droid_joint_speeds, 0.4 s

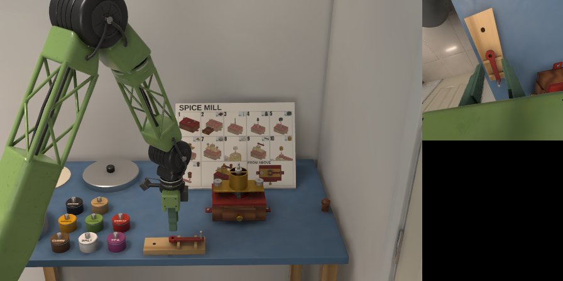R joints 4 28 131 0 21 49, 632 -40 80, 0 0 -100, 80 60 0, 36. Torso joints 565. Base. Camera -285 -900 1002, 70 55 -46, 61 -79 -1

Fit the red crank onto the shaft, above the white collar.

[-0.01, 0.02, 0.05, -0.02, -0.07, -0.07, 0.66, 0.000, 0.000, 0.000, 0.000]
